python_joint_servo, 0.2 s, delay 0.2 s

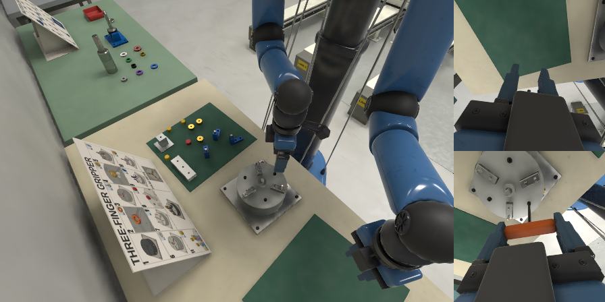R joints -49 17 89 0 -106 99, 376 130 189, 0 0 -100, -76 -65 0, 79. L joints 27 19 93 0 -111 -56, 489 426 223, 0 0 -100, -48 -88 0, 35. Torso joints 834. Base. Camera 730 321 763, -37 -44 -82, -72 69 -5
right.servo_j([-0.863, 0.293, 1.555, 0.001, -1.852, 1.733])
right.gripper.move(0.079)
left.servo_j([0.476, 0.325, 1.616, 0.002, -1.940, -0.978])
left.gripper.move(0.035)
torso.move(0.834)
base.move(0.000, 0.000, 0.000)

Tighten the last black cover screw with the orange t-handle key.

right.servo_j([-0.863, 0.292, 1.569, 0.001, -1.865, 1.614])
right.gripper.move(0.069)
left.servo_j([0.475, 0.324, 1.617, 0.002, -1.941, -0.978])
